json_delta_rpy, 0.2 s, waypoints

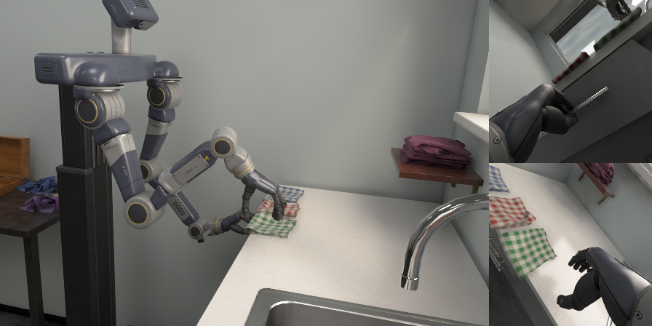R 534 -152 1002, 0 0 -100, 91 42 0, 65, tips 15 7 124, 21 87 126, 4 86 125, -12 87 122, -28 89 109. L 458 183 802, 94 -1 -34, -34 2 -94, 0, tips 16 -41 124, 22 -53 125, 2 -50 125, -13 -54 122, -28 -56 110. Base. Camera 748 -1254 1442, -23 94 -25, 97 25 5

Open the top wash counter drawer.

{"right": {"position": {"x": 1.2, "y": 0.2, "z": -0.5}, "rotation": {"roll": 0.0, "pitch": 0.1, "yaw": 0.0}, "index": {"index_x": 0.0, "index_y": 0.2, "index_z": 0.0}, "middle": {"middle_x": 0.0, "middle_y": 0.2, "middle_z": 0.0}, "ring": {"ring_x": 0.0, "ring_y": 0.2, "ring_z": 0.0}, "little": {"little_x": 0.2, "little_y": -0.1, "little_z": 0.0}}, "left": {"position": {"x": -15.9, "y": 0.0, "z": 1.8}, "rotation": {"roll": -0.7, "pitch": -0.3, "yaw": 0.0}, "thumb": {"thumb_x": 5.0, "thumb_y": -36.9, "thumb_z": -21.0}, "index": {"index_x": -1.8, "index_y": 18.6, "index_z": -9.0}, "middle": {"middle_x": 3.2, "middle_y": 8.7, "middle_z": -6.2}, "ring": {"ring_x": 0.9, "ring_y": 5.6, "ring_z": -2.5}, "little": {"little_x": 0.7, "little_y": 4.4, "little_z": -1.2}}, "base": {"forward": -0.3, "left": 0.0, "turn_left": 0.0}}
